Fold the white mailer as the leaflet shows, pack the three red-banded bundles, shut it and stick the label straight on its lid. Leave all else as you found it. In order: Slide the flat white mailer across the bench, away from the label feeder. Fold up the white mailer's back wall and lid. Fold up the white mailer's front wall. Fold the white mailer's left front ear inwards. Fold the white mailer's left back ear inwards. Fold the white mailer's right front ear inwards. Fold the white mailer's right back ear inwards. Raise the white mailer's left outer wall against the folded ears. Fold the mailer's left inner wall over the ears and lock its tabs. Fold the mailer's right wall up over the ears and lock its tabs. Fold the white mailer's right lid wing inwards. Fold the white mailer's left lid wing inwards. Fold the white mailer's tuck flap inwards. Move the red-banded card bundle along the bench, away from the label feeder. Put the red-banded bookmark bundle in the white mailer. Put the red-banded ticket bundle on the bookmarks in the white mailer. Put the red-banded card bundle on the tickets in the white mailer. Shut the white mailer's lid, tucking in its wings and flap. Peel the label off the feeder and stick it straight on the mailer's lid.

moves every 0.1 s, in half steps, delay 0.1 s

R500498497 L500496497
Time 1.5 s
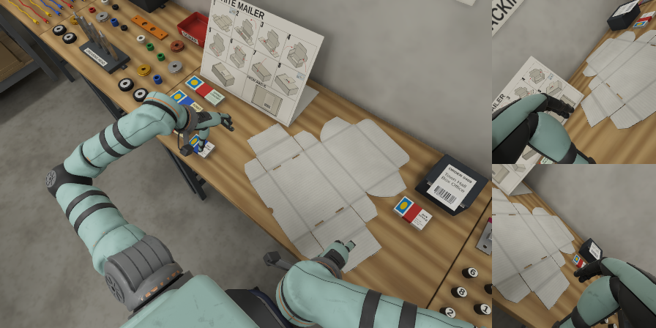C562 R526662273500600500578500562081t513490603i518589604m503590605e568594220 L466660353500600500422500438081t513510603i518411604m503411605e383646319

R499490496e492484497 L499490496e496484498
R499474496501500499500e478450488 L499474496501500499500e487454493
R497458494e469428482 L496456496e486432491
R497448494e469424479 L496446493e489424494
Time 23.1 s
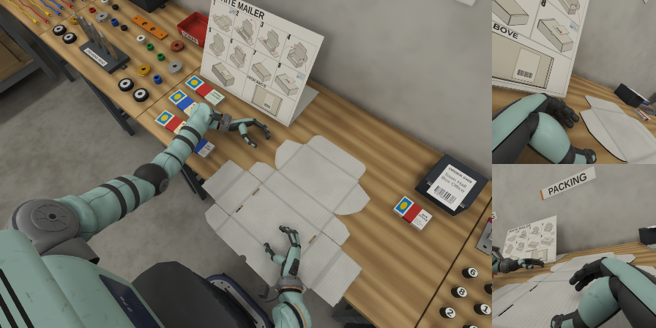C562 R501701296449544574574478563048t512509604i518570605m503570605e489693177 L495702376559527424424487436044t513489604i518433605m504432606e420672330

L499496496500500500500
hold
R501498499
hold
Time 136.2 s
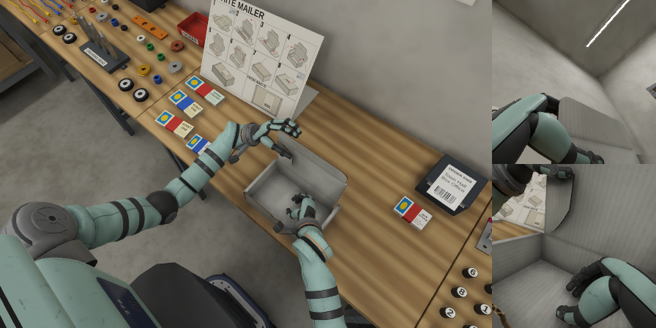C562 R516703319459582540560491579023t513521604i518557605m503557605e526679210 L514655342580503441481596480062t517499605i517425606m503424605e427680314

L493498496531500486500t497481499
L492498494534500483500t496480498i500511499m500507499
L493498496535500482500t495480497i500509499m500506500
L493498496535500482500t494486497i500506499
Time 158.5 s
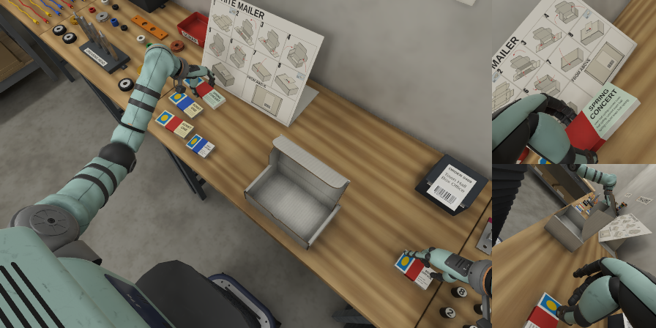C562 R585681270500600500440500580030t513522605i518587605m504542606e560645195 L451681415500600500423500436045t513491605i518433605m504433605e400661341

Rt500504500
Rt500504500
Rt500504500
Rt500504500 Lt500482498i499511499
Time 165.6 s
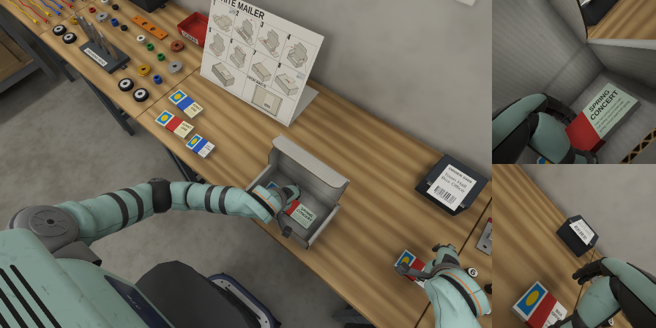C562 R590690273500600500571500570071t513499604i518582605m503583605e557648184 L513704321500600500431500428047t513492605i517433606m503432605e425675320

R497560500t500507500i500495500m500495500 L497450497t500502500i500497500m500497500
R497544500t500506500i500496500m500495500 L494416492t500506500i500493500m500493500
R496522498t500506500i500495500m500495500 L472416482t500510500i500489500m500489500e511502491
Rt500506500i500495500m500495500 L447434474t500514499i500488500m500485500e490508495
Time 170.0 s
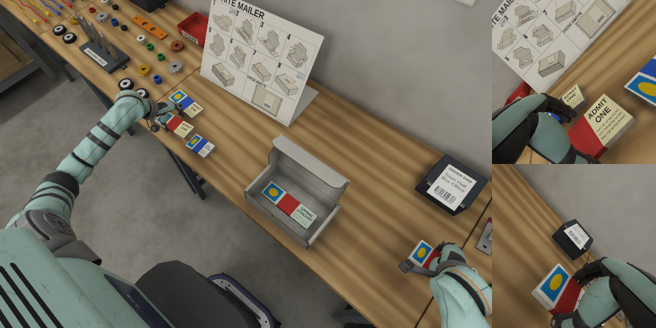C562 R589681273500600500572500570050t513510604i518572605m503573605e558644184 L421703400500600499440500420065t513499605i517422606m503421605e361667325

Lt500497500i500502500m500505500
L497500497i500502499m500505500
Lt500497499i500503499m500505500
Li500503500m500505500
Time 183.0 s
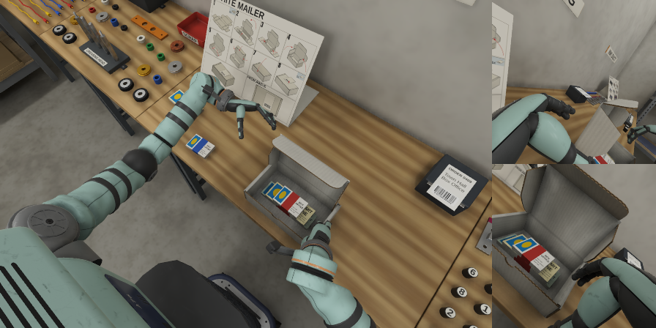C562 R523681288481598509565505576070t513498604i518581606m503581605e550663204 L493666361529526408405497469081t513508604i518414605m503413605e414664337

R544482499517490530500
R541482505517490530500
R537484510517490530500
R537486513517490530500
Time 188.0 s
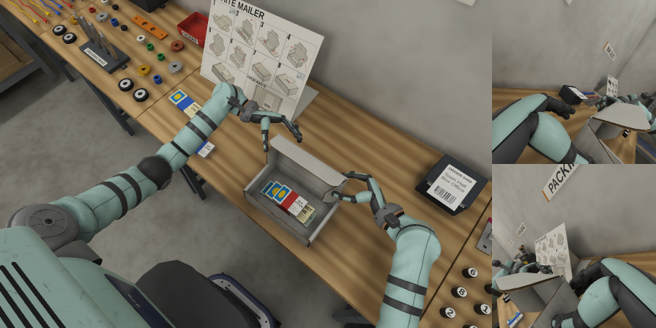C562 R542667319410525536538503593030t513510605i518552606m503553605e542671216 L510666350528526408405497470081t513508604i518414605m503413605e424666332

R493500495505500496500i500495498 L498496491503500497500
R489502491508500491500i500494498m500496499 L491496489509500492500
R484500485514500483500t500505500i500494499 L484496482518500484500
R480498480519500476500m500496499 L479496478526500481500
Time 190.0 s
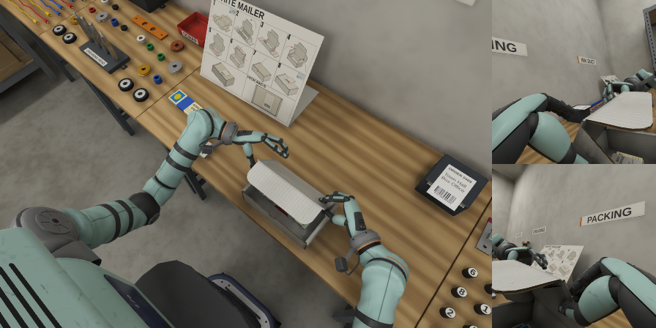C562 R531671309440557556528449581001t513527604i518541605m503539604e527685203 L500670338550564441415548481081t513508604i518414605m503413605e412684314

R489508491509504482500t500518493i499486493 L490506488518496490500e488512479
R489508491510504481500t501519493m501494497 L491506489517496489500e483512480
R489510491511504482500t501520492i499486493m501494497 L491506489517496489500e477510485
R491510492510504484500t501521491i498485492 L489506491516496491500e481510487
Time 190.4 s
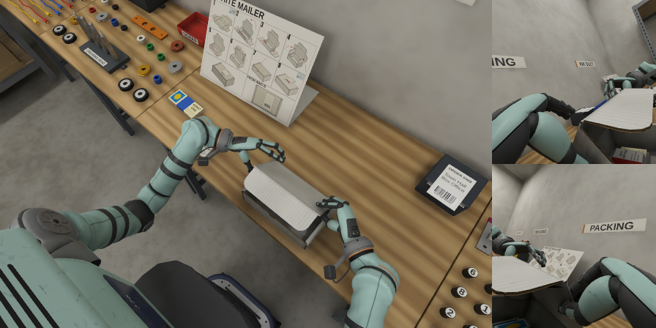C562 R530673307451560563523439576000t513526604i517540605m504539604e521688200 L498672336557567452420557485081t513508604i518414605m503413605e407687310

R493506495t500522491i498485492m499493496 L486498502503494503500
Rt500523490 L483490511487492516500
L488488510481492524500
L491488502478490527500
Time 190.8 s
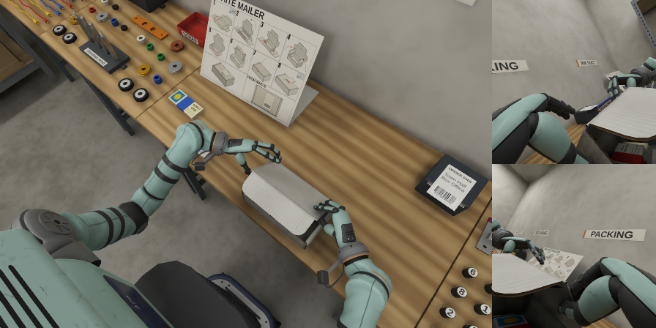C562 R529674306456561566520434573001t514526604i518539604m506539604e517690199 L496672336557569456419556482081t513508604i518414605m503413605e403688311

L493488498478488527500
L495490497477490525500
Rm498492495 L493490498477490525500e496480529
L493488498478490527500e499478530
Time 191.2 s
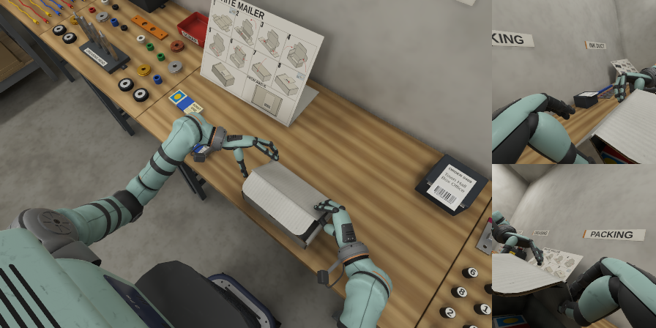C562 R529674306456561567520434573001t514526604i518539604m506539604e517690199 L494671336547571448412535468081t513508604i518414605m503413605e400684318

L495490497476490528500
R499500498 L495490497476490528500
L495490497478488527500
L493490495478488527500
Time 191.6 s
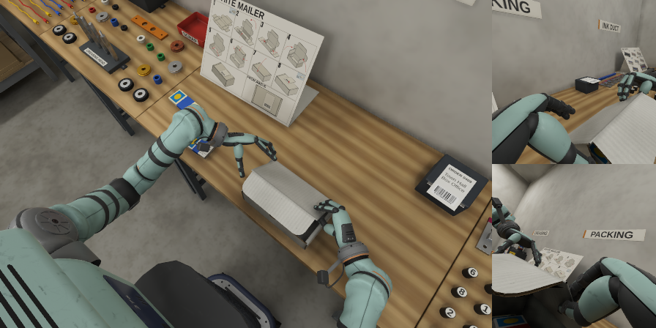C562 R529674306456560566520434573001t514526604i518539605m505539604e517690198 L493669336536570439410509457081t513508604i518414605m503413605e399678325

L496490493477490525500
L502492487477490525500
L519494473479490525500e524478522
L535494457483492523500e540484513
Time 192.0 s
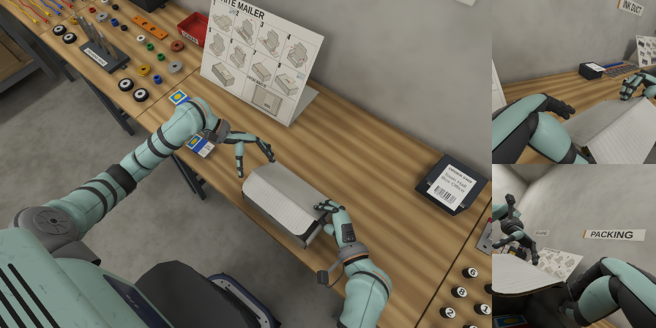C562 R529674306456560566520434573001t514526604i518539604m505539604e517690198 L492668334528565430415483450081t513508604i518414605m503413605e398672332

L553498442488494513500e552494500
L567502430e561504485
L571502426e567508477
Ri498486493m499491494 L567502430e566508476
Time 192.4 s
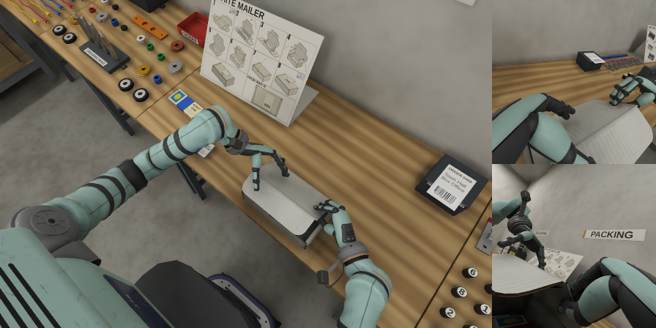C562 R529674306456561566520434573001t514526604i518539604m505539604e517690198 L503668322525561425420469449081t513508604i518414605m503413605e409670333

L542500457500500500500e541504483
hold
Rm500492495
L497498500
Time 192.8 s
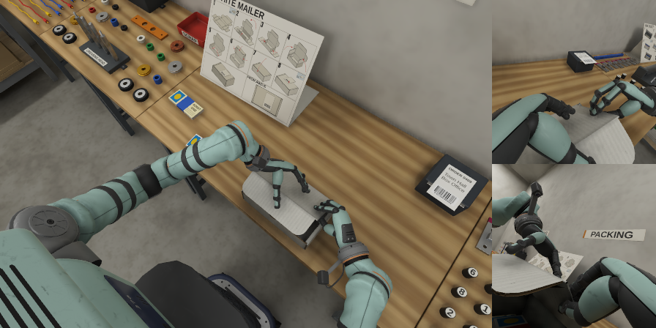C562 R529674306456560566520434573000t514526604i518540605m504539604e517690198 L513668313524561425420469449081t513508604i518414605m503413605e418671329

L496500498502500499500t500495501i500501500m500502500
L490508498509500495500t500490501i500507500m500508500
L485514497515500490500t500487500i500510500m500512500
L486514496518500487500t500490500m500512500
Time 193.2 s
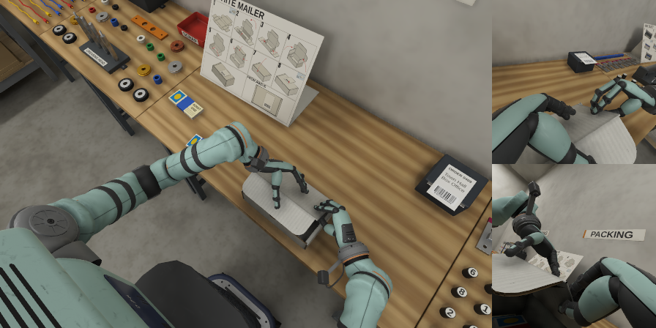C562 R529674306456560566520434573000t514526604i518540605m504539604e517690198 L512669313525563427419472448075t513504605i518417606m503415605e417672328

L492510496522502486500t500497499i500507499m500510500
R498498501502500499500 L496508498524502485500t500496500i499500500m499503500
R498498501 L496510498523500483500
R499498498500498497500 L497510500520500483500t498495501i500500501m499504500
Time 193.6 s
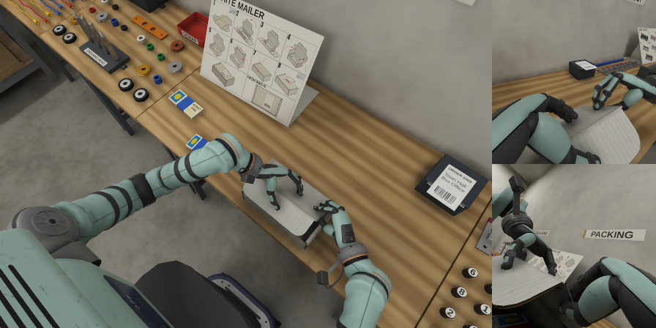C562 R529674306456560567519434572001t514526604i518539604m505538604e517690198 L510672313532571437417490446059t514496604i518427605m504422606e413677325

R497498497500498497500 L497510500518500484500t498494500i500504500m500506500
R497500497502500499500 L497510500518500484500t498494500m500505500e485524470
R497500497503500497500 L497508500518500484500
R495500497503500495500 L497510500517500483500t497495500i500502500m500503500
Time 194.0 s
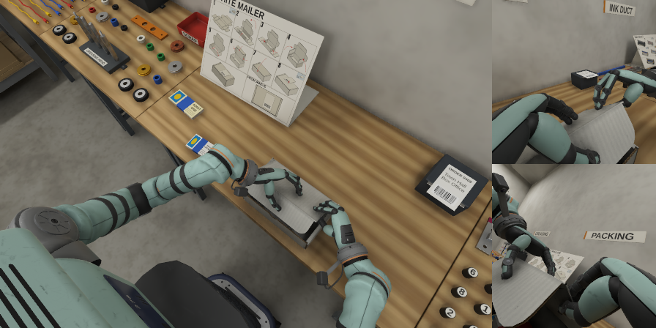C562 R528675306457560567518433572001t513526604i518539604m505539604e516690198 L510674313541575448417508445052t515492605i517428606m504426606e409682319

R495502497505500493500 L497512500515500484500t498494499i500503499m500504499
R492506494508500491500 L498516501511500488500t498492499i500504499
R491510492511500488500t501524490i498487494 L498520501509500489500t498491499i500505500m500504500
R489512491514498486500 L496522498511500488500t497489499i500505500m500505500
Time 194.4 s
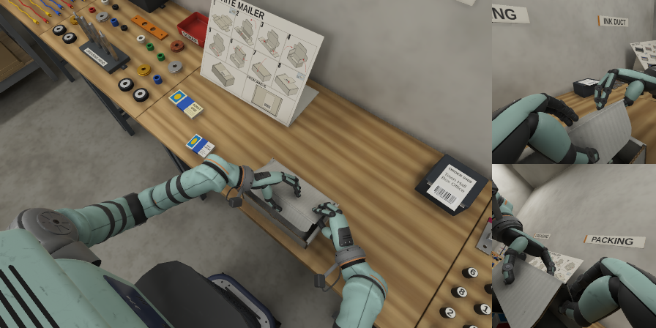C562 R528676305460559570515429568001t513526604i518539605m505539604e514691197 L510677313549575456418523447047t516490605i517432605m504429605e405685314

R489512491515498484500e466510497 L495522497512500487500t497492499i500502500
R491512492515500484500 L496520495512500487500t497494500m499503500
R492512491514500486500 L496520495511500485500t498496500i500498500
R494510492511500488500 L495518494510502487500t498497500i500497500m499503500
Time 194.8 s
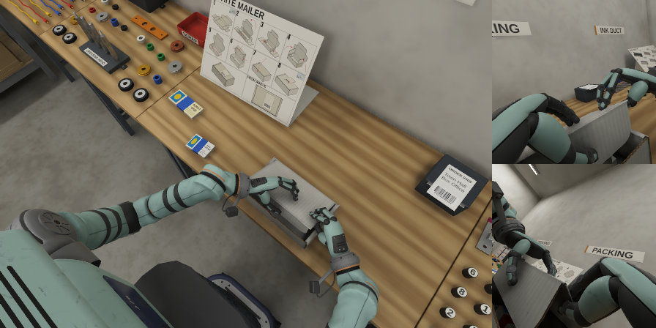C562 R526679304466554577506420559001t513526604i518539604m505538604e506693196 L510681313557573462421535450044t515489604i517435605m504430605e400688309

R495506494508500491500e495502494 L495512494509502489500t498497500m499502500
R497502497e505500493 L496506495505500493500t498498500i500498500
Li500498500
L499500498500500500500
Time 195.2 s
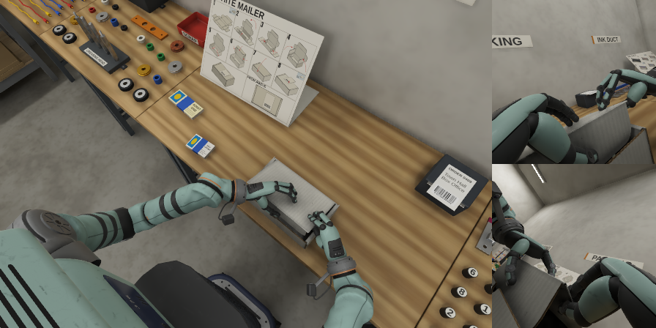C562 R525681303470551580501416554001t513526604i518539604m505538604e504694195 L509683312563570467424545453047t515490605i517432605m503429605e396690306

Lt498498500
hold
hold
hold
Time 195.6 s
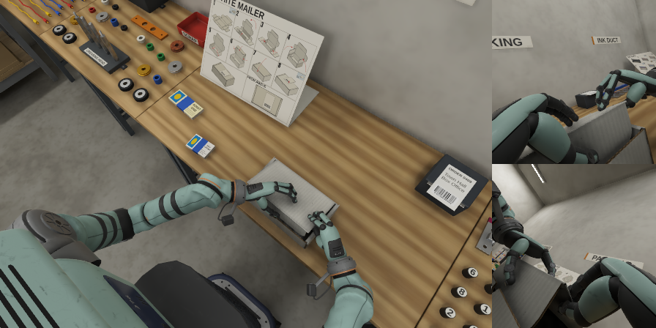C562 R525681303470551580501416554001t513526604i518539604m505538604e504694195 L509683312563570467424545453048t515491605i517431605m503429605e396690306

R493500498502508493500t500515495i499493497m500495497e494500490 L497502500502502499500t499499500m500501500
R487502498504516486500t500503500i500499500m500499500e488500479 L496502498502504499500t500499500
R485502497503518485500t500499500i500501500m500501500e483502477 Lt500501500i500499500m500499500
R486502496503518485500t500499500i500502501m500502500e485502479 Lt500501500i500498500m500498500
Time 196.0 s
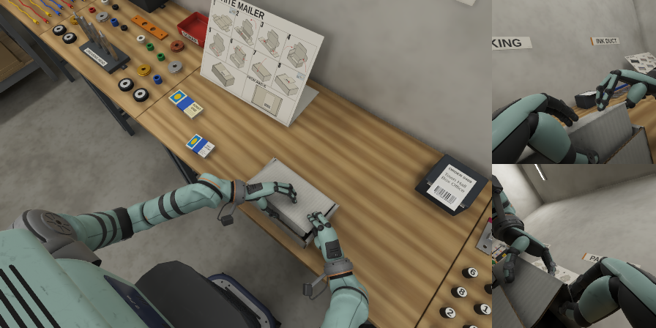C562 R525681303477551583500415552002t513524604i518539605m505538604e502694193 L508684312563570466424546454050t515492605i517431605m503429605e395690307

R502500487t500499499i500502501m500503500
R522498473497504497500t501500499i500503501m500503500 Lt500498500m500499500
R538490465489500491500t500496500i500508500m500512501 L493498498497498500500
R546482464484498482500t500492500i500518499m500516501 L485498495494496502500t499497500
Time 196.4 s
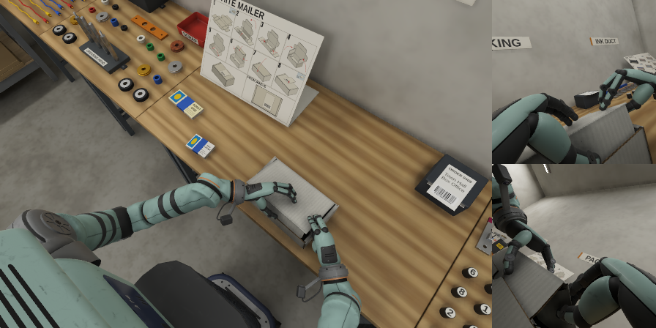C562 R526682300488552585499415552008t513521604i518543606m505541604e502694188 L508684312563570466424546455054t516495605i517429605m503427605e395690307

R545480475494504474500t500494500i499517500m499515501 L484500490489492509500t499498500i500499500
R538480489504510468500t500499501i500511500 L488502486483492517500m500502500
R531482500508510467500t500503500 L491506489480492522500
R531482503511512467500t500504500 L494508492478490524500t500501500m500506500
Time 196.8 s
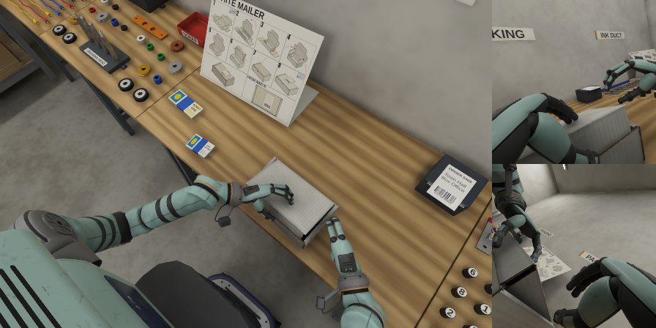C562 R536679295500557582485419557030t513516604i518559606m504557605e510691184 L505684310559571463423537447054t515492605i517429605m503424606e394691303

R531482503511512467500 L498510494481492521500
R530482501513512466500 L499512496487494516500m499507499
R528482502513512466500 L497512497
R529482504511512467500 L497512497
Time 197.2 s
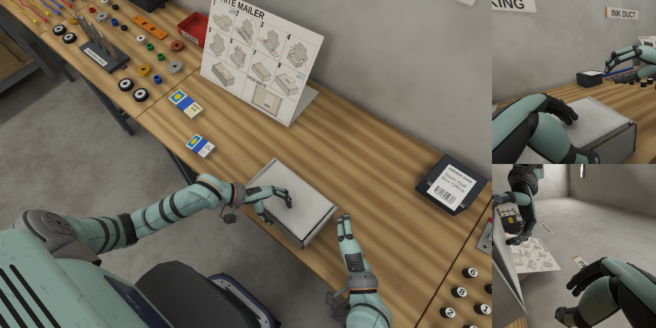C562 R544675295521547586469420552027t513519604i518559606m504558605e509692186 L505687309551574457423517439053t515493605i517429605m504427605e399691302

R529484504511512467500e482508528 L499508498
R531484503511512467500
R529484504513512468500 L499502498498500501500m499503501
R529484504514512467500e501500517 Lm499502501
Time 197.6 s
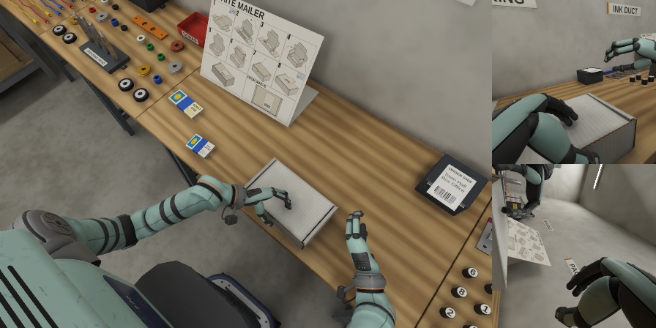C562 R552671296538532587454425548027t513519604i518559606m504558605e506693192 L505689309551574457423517439052t515493605i517429605m504429604e398692302

R532484504513512466500e509498513
R532484504511512467500e510498515
R532484504511512467500e513498515
R531486503511512470500e508498519 Lm498502501
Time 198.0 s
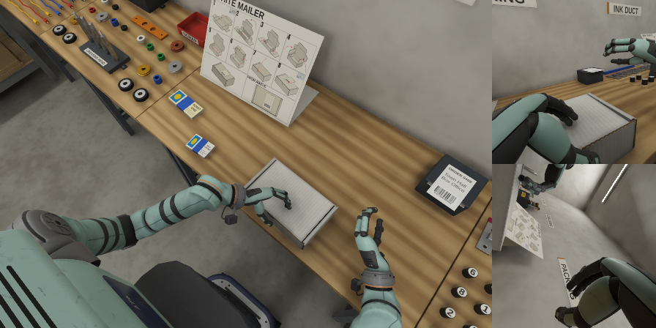C562 R559668297551512585440434546027t513519604i518559606m504558605e507693196 L505689309551574456423517438052t515493605i517429605m504429605e398691302

R518490500507508481500
R504494499 Lm498501501
hold
hold
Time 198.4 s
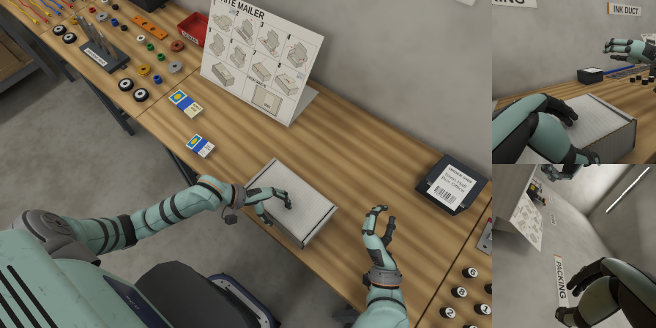C562 R564666298557500582433441546027t513519604i518559606m504558605e508693199 L505688309551574456423517438052t515493605i517429605m504429605e398691302

R500498500473500462500 L495482504t498498499i500503500m499504500
R500498500447500425500 L490462513t498492500i500509500m500509500
R499498498439500413500 L496452535500498506500t498488500i500512500m501512500e521486537
R497496497438500411500e590448461 L500456555500496513500t499488500i500512500m501513500e533476551
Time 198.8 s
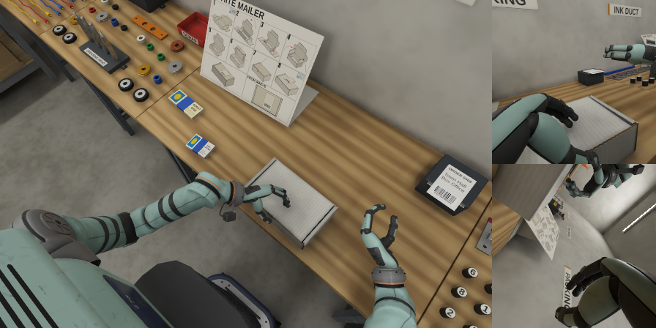C562 R564666298557500582421472555027t513519604i518559606m504558605e517690193 L504685310550574456423516438047t513491604i517432605m503432606e399691304

R496496498438500411500 L504460573501494517500t500489500i500512500m500513500
R497496500438500411500e564454501 L509464584501492520500t500490500i500512500m500512500
R498498501438500411500 L508466590503490521500t500490500i500506500m500506500
R500496500439500413500e552460527 L509468584502490521500t500496500i500505500m500504500
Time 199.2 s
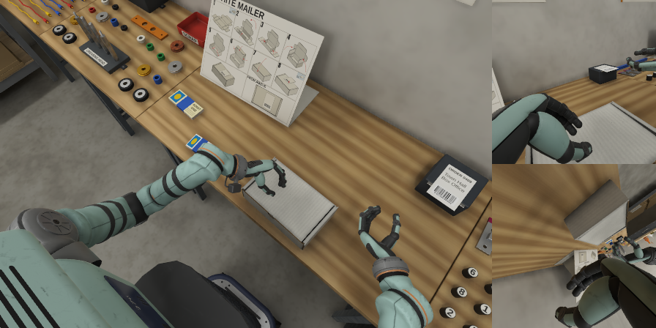C562 R564666298557500582430551549027t513519604i518559606m504558605e534679188 L505677325543580459424507435018t513478605i517447605m503448606e406683317

R499496498439500413500e544464539 L506478550t500496500i500503500
R506498498441502419500 L500490516501498504500t500498499i500502499m500502499
R533508496462502446500 Lt501490497i500506498m500504498
R561522498482500476500 Lt500498500i500501500m500501500
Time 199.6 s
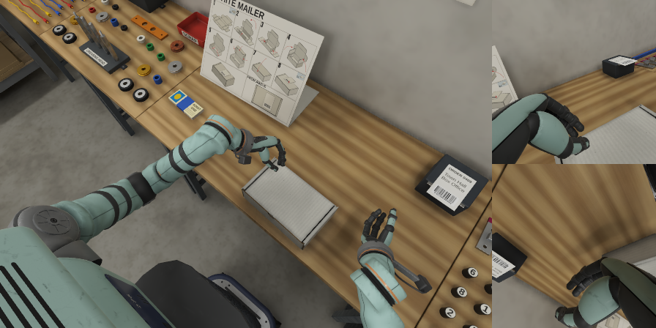C562 R565666298557500582481597513027t513519604i518559606m504558605e544671194 L506673337536585461427500432008t513472605i517452605m503452606e412676326

R575530499492500491500e509488495 Lt500494498i500504499m500502499
R580532498495500494500e507490496 Lt501491497i500506498m500503499
R580532498495500494500e510488499 Lt500502501i500498501m500499500
R577534501496500493500
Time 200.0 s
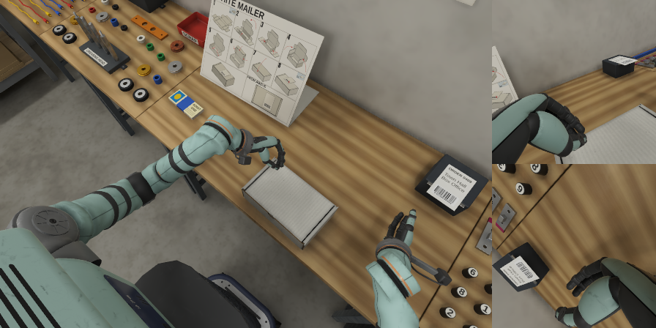C562 R580672298557500582494600504027t513519604i518559606m504558605e547667193 L506673337536585461427500432000t513465603i517456604m503455604e412676326

R573536506496500493500 Lm500497501
R568542513496500495500
R556550526497500497500
R541552533
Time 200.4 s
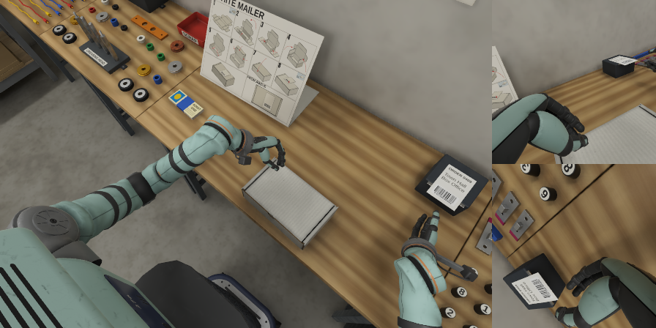C562 R597681299557500582500600500027t513519604i518559606m504558605e549664196 L506673337536585461427500432004t513469604i517452606m503453605e412676326

R519534523
hold
hold
hold
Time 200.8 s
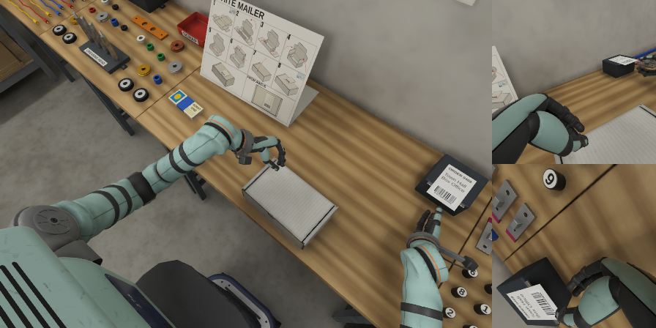C562 R603689304557500582501600500027t513519604i518559606m504558605e549665202 L506673337536585461427500432004t513469604i517452606m503453605e412676326

R497498500
hold
R506498508
R518498521
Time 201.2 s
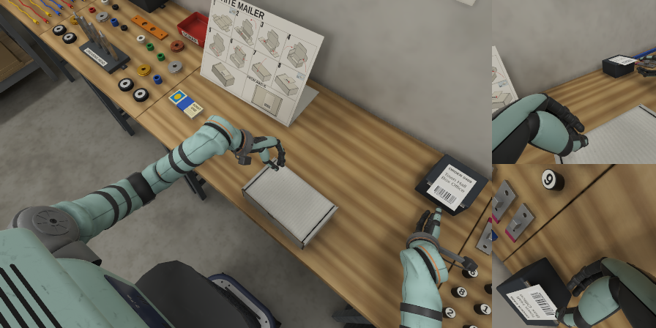C562 R603689304557500582500600500027t513519604i518559606m504558605e549665202 L506673337536585461427500432004t513469604i517452606m503453605e411676326

R525498529
R523498527e501492544
R519498523
R517498520
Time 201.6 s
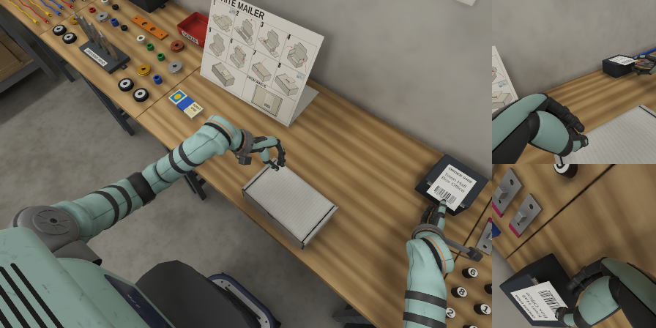C562 R608689310557500582500600500027t513519604i518559606m504558605e550663210 L506673337536585461427500432004t513469604i517452606m503452605e412676326

R510496512
R502496506
hold
hold
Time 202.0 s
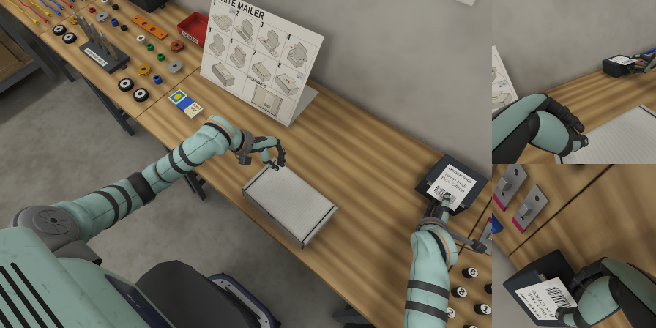C562 R611689313557500582500600500027t513519604i518559606m504558605e550661214 L506673337536585461427500432004t513469604i517452606m503452605e411676326

R497496497
Rt500504500i500494500m499495500
hold
Rt500504500i500494500
Rt500504500i500494499m500495500
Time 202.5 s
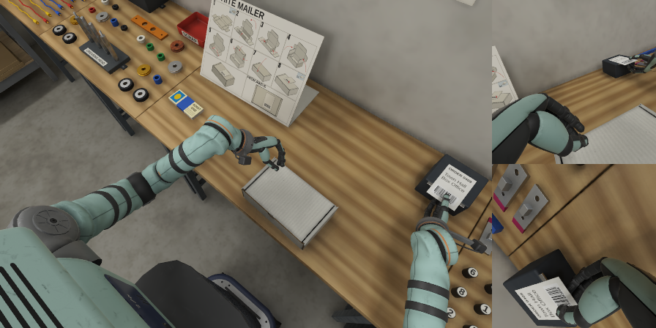C562 R611689313557500582500600500019t513522604i518554606m503554605e550661214 L506673337536585461427500432004t513469604i517452606m503452605e411676326

Ri500494499m500495500
Rt500503500i500494500m500495500
Rt500503500m500495500
Rt500504500i500496500m500495500
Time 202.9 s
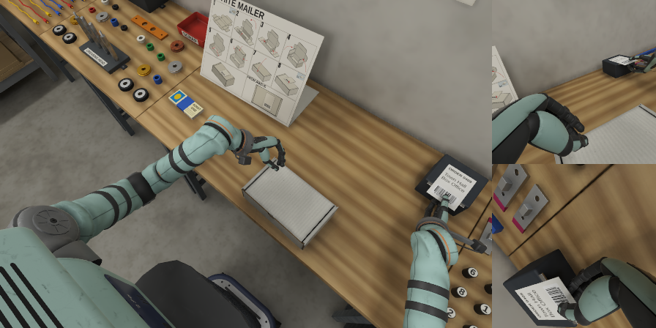C562 R611689313557500582500600500010t513526604i518548605m503549605e550661214 L506673337536585461427500432004t513469604i517452606m503453605e411676326

Rt500504500i500494500m500495500
Rt499504500m500495500
Rt499504500
Rt500504500
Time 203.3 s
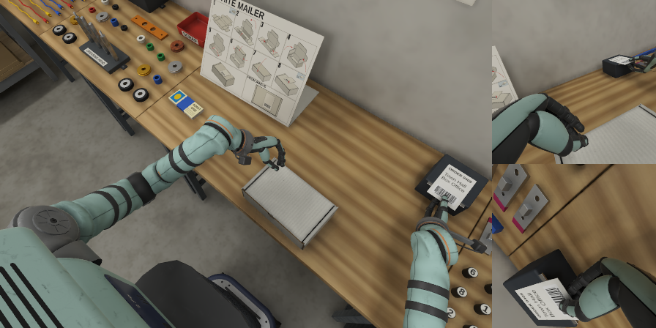C562 R611689313557500582500600500000t513530604i518543606m503543605e550661214 L506673337536585461427500432004t513469604i517452606m503452605e411676326

Rt500502500i499498499
Rt501505498i499494498m501498499
Rt501509497i499491497m501496498
Rt501513495i499490496m501495497
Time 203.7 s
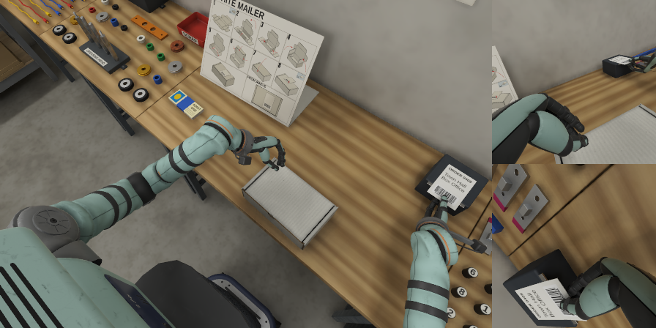C562 R611689313557500582500600500000t513532604i518542605m504542605e550661214 L506673337536585461427500432004t513469604i517452606m503452605e411676326

hold
Rt501514495i498490496m500496498
hold
hold
R497488500
